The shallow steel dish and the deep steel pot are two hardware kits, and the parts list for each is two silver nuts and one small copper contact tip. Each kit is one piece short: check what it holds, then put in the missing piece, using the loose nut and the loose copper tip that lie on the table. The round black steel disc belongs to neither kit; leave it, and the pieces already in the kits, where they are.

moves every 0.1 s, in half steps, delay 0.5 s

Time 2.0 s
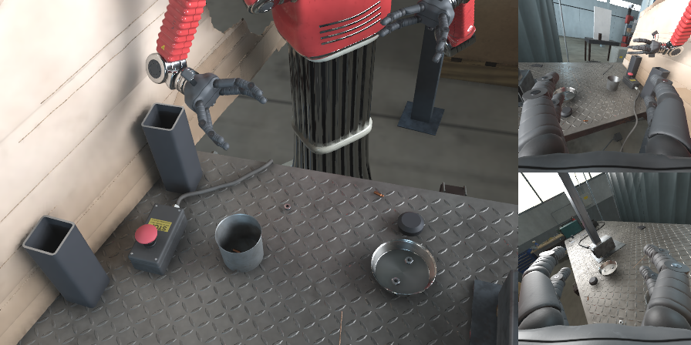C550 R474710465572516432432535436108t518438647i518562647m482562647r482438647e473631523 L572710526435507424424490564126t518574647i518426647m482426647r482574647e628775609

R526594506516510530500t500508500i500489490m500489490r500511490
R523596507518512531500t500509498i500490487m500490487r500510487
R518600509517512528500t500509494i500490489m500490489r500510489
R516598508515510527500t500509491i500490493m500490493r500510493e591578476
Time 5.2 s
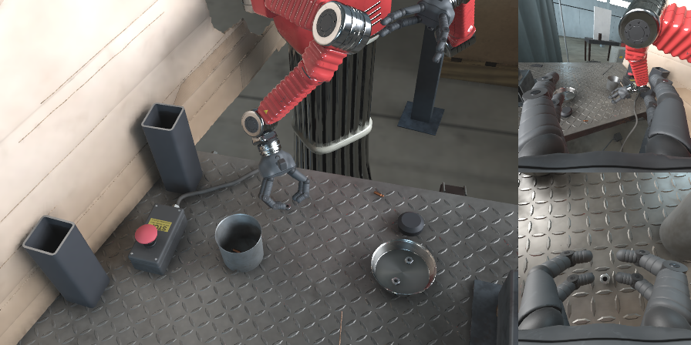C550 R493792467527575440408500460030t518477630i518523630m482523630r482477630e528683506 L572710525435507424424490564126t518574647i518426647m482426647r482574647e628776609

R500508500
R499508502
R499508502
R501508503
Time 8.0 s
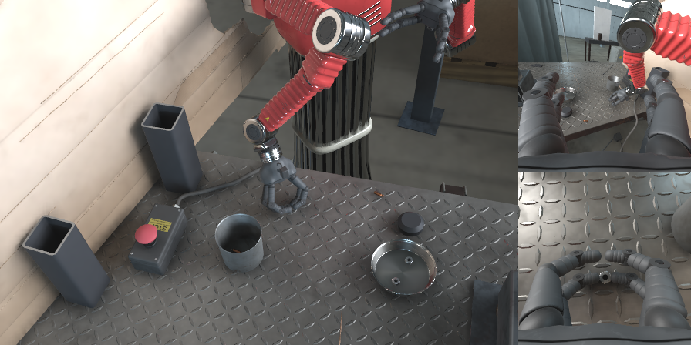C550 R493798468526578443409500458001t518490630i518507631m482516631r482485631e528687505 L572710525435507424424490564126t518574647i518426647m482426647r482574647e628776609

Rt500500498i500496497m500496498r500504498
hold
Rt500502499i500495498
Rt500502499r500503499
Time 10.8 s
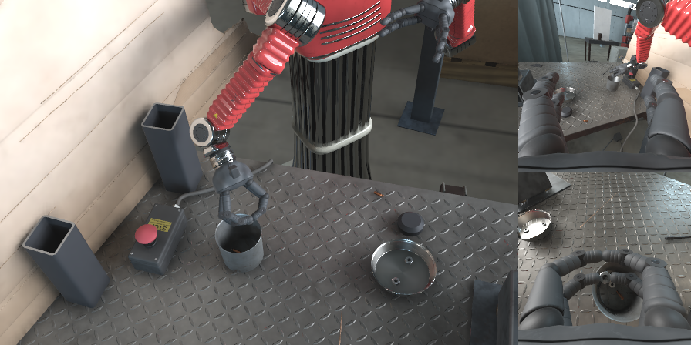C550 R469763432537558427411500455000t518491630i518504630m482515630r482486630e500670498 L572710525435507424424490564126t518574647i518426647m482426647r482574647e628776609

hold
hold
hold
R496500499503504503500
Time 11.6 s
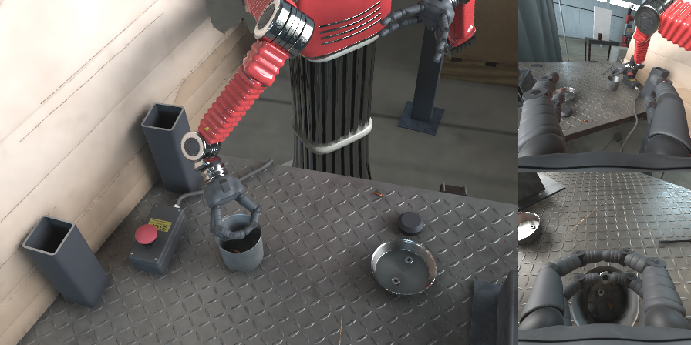C550 R466765428537557427411500455000t518491630i518504630m482515630r482486630e497673496 L572710525435507424424490564126t518574647i518426647m482426647r482574647e628776609

R490512494515518523500
R491512496514518520500
R494512500511516517500
R496514500508510514500
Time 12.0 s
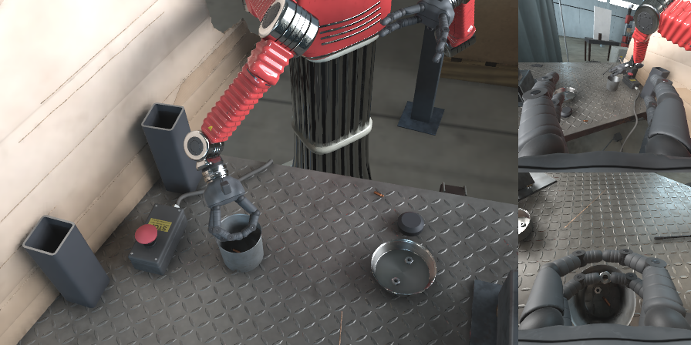C550 R464767427527563428408495461000t518491630i518504630m482515630r482486630e503673497 L572710525435507424424490564126t518574647i518426647m482426647r482574647e628776609

R496516499505506509500
R498514499503504503500
R497510501
R499504502
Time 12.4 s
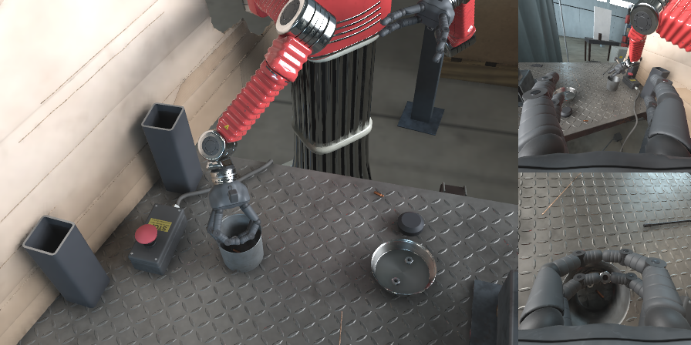C550 R461770426508573432405484472000t518491630i518504630m482515630r482486630e511674500 L572710525435507424424489564126t518574647i518426647m482426647r482574647e628776609

hold
hold
hold
Rt500500499i500499499m500497499r500502499
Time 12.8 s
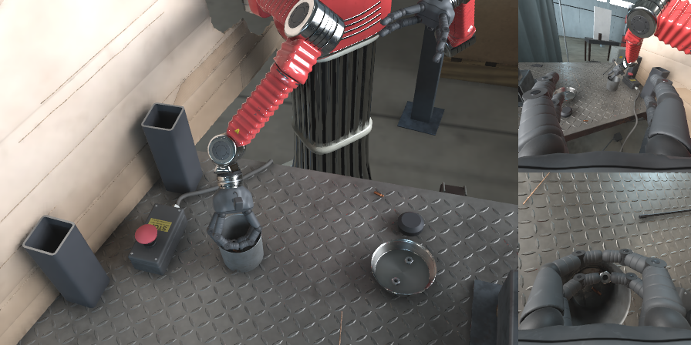C550 R461774425501576435405480476000t518491630i518504630m482515630r482486630e513677499 L572710525435507424424490564126t518574647i518426647m482426647r482574647e628776609

Rt500496500i500506500m500499500r500499500
Rt500491501i500512500m500502500r500497500
Rt500490502i500514501m500503501r500496501
Rt500494500i500510501m500503500
hold
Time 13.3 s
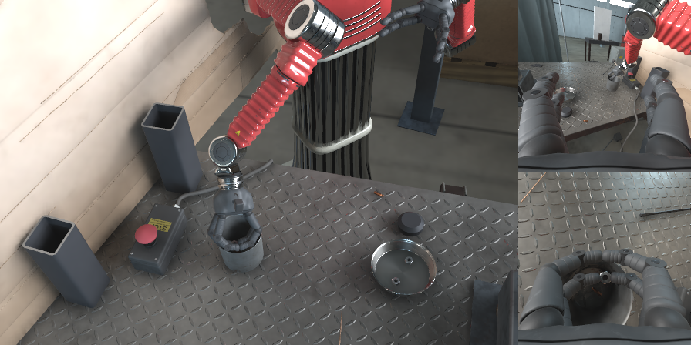C550 R461774425501576435405480476000t518491630i518504630m482515630r482486630e513677499 L572710525435507424424490564126t518574647i518426647m482426647r482574647e628776609

hold
hold
hold
hold
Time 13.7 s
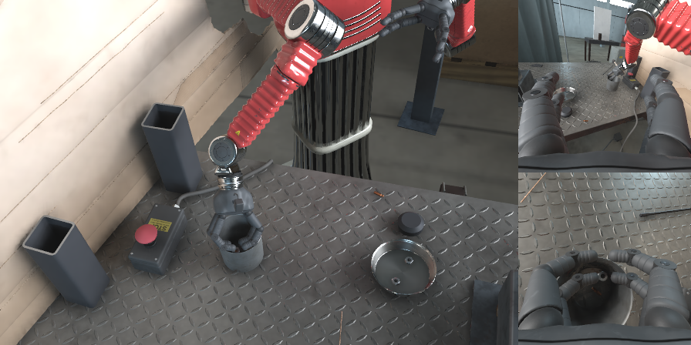C550 R461774425501576435405480476019t518482631i518517631m482517631r482482631e513677499 L572710525435507424424490564126t518574647i518426647m482426647r482574647e628776609

Ri500499500
R499494502t500498501i500502500m500502500r500498500
R501484503t500496501i500504500m500505500r500495500
R509472506t500496500
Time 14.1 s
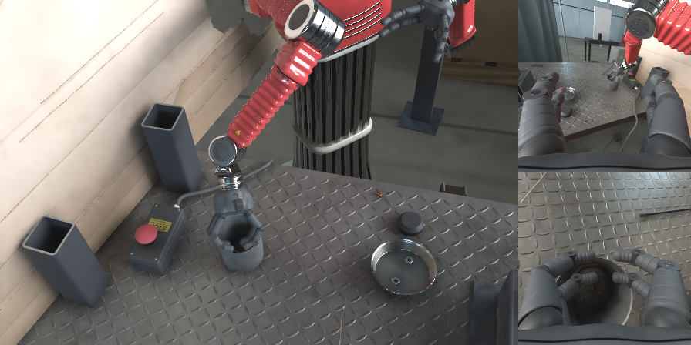C550 R461774425501576435405480476021t518482630i518519631m482518631r482482631e513677499 L572710525435507424424490564126t518574647i518426647m482426647r482574647e628776609

R523464513i500503500m500503500
R542464523500498500500
R565472536501490498500
R580482542500482496500
R586492544500474494500
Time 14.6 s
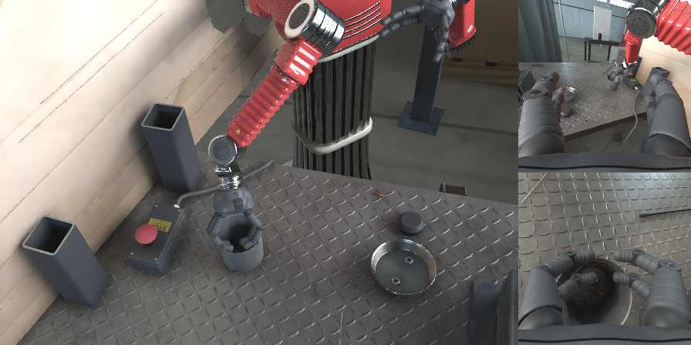C550 R461772426501576435405480476026t518479631i518521631m482521631r482479631e514675500 L572710525435507424424490564126t518574647i518426647m482426647r482574647e628776609

R582500543501468492500
R578506541500464489500
R571508539500464489500
R565510536500466489500
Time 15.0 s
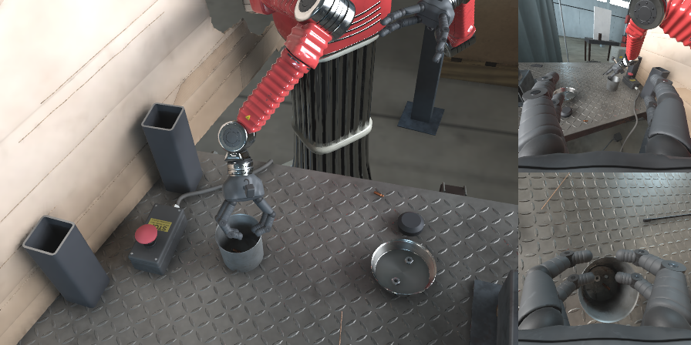C550 R472766432505576435406481471029t518477630i518523631m482523631r482477631e523669507 L572710525435507424424490564126t518574647i518426647m482426647r482574647e628776609

R563512536500466489500
R562512535502464490500
R560514534502464490500
R558514533500464489500
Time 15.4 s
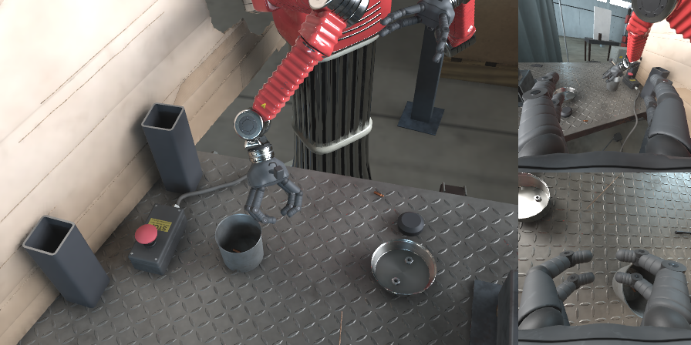C550 R491767441525575438415486449030t518477630i518523631m482523631r482477631e528667511 L572710525435507424424490564126t518574647i518426647m482426647r482574647e628776609

R558514533500464489500
R560516534499464491500e507526494
R562518535499464491500e510530495
R562520535502466490500
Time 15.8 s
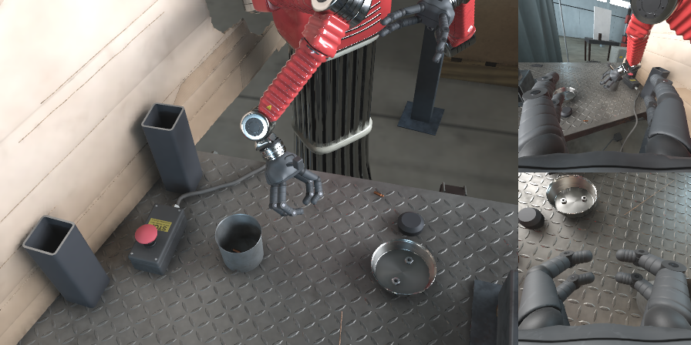C550 R505770449545572448431492428030t518477630i518523631m482523631r482477631e528669510 L572710525435507424424490564126t518574647i518426647m482426647r482574647e628776609

R563520536502466490500
R565522538500464489500
R568526540500464489500
R574530542499466491500
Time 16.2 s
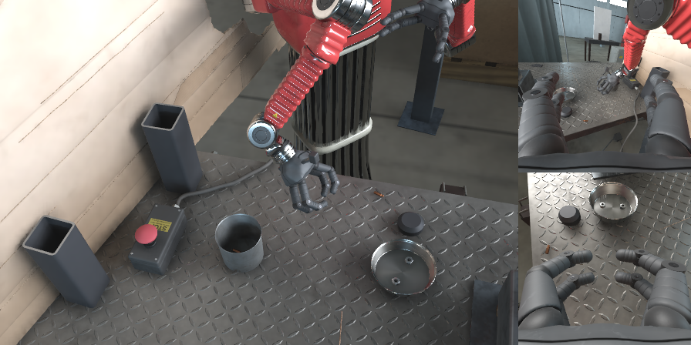C550 R519774457562568462451496413030t518477630i518523631m482523631r482477631e530674510 L572710525435507424424490564126t518574647i518426647m482426647r482574647e628775609

R576534543499470491500
R571534539500480494500
R560534534501490498500
R549530528e535528525
